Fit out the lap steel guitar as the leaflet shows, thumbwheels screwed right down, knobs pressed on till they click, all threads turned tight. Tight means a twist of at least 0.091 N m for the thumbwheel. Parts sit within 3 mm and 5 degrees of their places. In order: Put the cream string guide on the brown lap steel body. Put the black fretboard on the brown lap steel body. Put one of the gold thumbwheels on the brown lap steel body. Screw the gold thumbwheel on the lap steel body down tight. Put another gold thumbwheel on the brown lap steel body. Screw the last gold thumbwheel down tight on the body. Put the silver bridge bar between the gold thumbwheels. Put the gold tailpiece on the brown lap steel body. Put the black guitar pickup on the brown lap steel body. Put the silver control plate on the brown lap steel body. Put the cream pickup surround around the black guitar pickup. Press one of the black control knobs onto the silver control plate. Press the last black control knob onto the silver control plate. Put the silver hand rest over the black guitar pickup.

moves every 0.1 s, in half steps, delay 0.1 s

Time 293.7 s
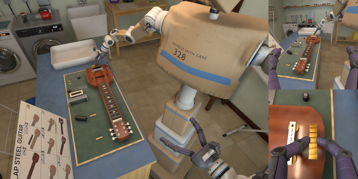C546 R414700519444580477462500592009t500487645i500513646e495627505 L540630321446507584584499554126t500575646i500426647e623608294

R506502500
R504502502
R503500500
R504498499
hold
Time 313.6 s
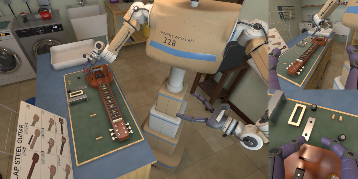C546 R399692480448574458437500578030t500476646i500523647e456634458 L557630355423507563564500577126t500575646i500426647e645609357

B487483521
R504494499 B493491511
hold
hold
hold
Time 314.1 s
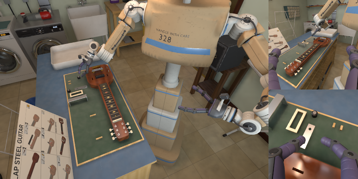C546 R395692478450574455433500574030t500476646i500523647e453634458 L559630361420507559559499580126t500575646i500426647e646608365

hold
Ri500501500
Rt500495501i500506501
R503496500t500480504i500520504
Rt500466504i500537503
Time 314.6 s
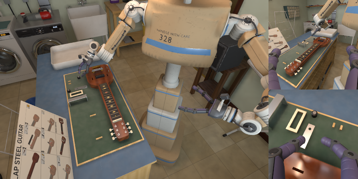C546 R395692478450574455433500574036t500473647i500526648e453634459 L559630362420507559559500580126t500575646i500426647e646609365

Rt500460499i500542498
Rt500469496i500532496
Ri500517496
Rt500493498
hold
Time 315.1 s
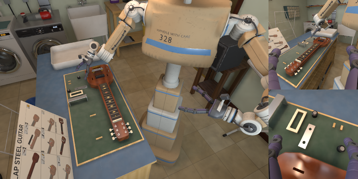C546 R395692478450574455433500574126t500426647i500573647e453634459 L559630361420507559560500580126t500575646i500426647e647609365

R501494501
R501470501
R501442501e462444468
R503432500e466442463
R504438502e477454469
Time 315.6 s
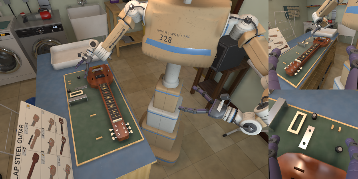C546 R395685478450574455433500575126t500425646i500574647e447625454 L559630361420507559560500580126t500575646i500426647e646609365

R504460502e489476483
hold
hold
hold
hold
